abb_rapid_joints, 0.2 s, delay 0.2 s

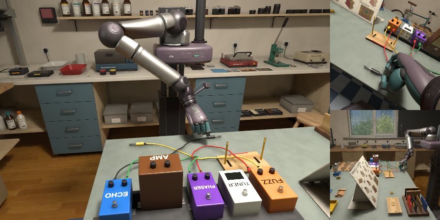R joints 55 96 37 124 -4 -42 -58, 358 87 31, -3 30 -95, 99 13 0, 12, tips 17 28 107, 17 67 108, 6 44 74, -10 40 66, -21 39 59. Torso joints 906. Base. Camera 1133 -158 499, -91 8 -41, 10 100 -1
MoveAbsJ [54.8,96.3,37.2,123.8,-4.1,-42.0,-57.7], vmax, fine, tool0;
g_MoveTo 12.2;
Set_thumb [17.5,27.9,106.5];
Set_index [17.3,66.5,107.9];
Set_middle [6.5,43.7,74.0];
Set_ring [-9.6,39.8,66.0];
Set_little [-21.0,38.9,59.4];
Set_torso [905.7];
Set_base [0.0,0.0,0.0];

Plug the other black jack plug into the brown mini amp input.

MoveAbsJ [54.0,100.3,37.7,122.7,-3.6,-45.5,-58.1], vmax, fine, tool0;
g_MoveTo 12.6;
Set_thumb [17.6,27.4,106.6];
Set_index [17.3,66.6,108.1];
Set_middle [5.7,43.8,73.9];
Set_ring [-9.7,39.8,66.1];
Set_little [-21.5,39.4,59.0];
Set_base [0.1,0.0,0.0];
